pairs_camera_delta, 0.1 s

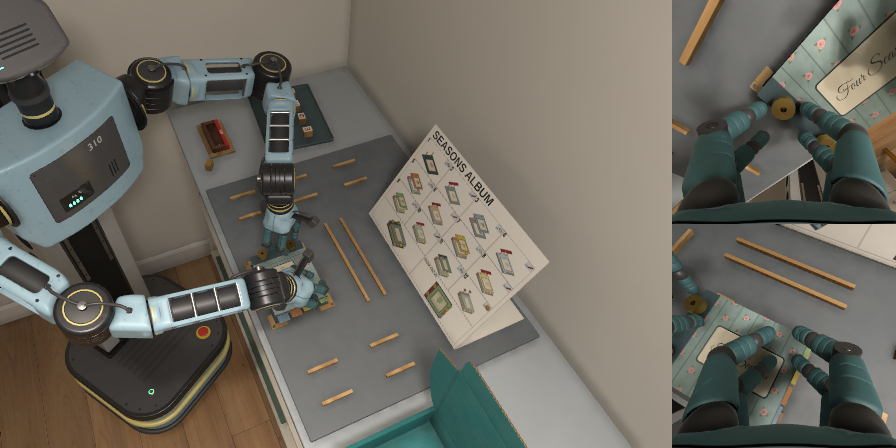R -55 140 1228, 36 8 93, 79 50 -35, 17, tips 19 -16 131, 19 17 131, -19 16 131, -19 -16 131. L -127 40 1311, -3 61 79, -37 73 -58, 33, tips 19 24 131, 19 -25 132, -19 -25 131, -19 24 131. Base. Camera 1132, 4 -61 -79

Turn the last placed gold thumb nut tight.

R: position x=+0 y=+4 z=+5 rotation rx=-0.1 ry=+0.0 rz=-0.1 grip=+1 thumb thumb_x=+0 thumb_y=+0 thumb_z=+0 index index_x=+0 index_y=+0 index_z=+0 middle middle_x=+0 middle_y=+3 middle_z=+1 ring ring_x=+0 ring_y=-9 ring_z=+3 | L: position x=+0 y=+9 z=-6 rotation rx=+1.4 ry=-22.7 rz=-28.8 grip=-1 thumb thumb_x=+0 thumb_y=+1 thumb_z=+0 index index_x=+0 index_y=+0 index_z=+0 middle middle_x=+0 middle_y=+1 middle_z=+1 ring ring_x=+0 ring_y=+0 ring_z=+0 | base forward=+0 left=+0 turn_left=+0.0
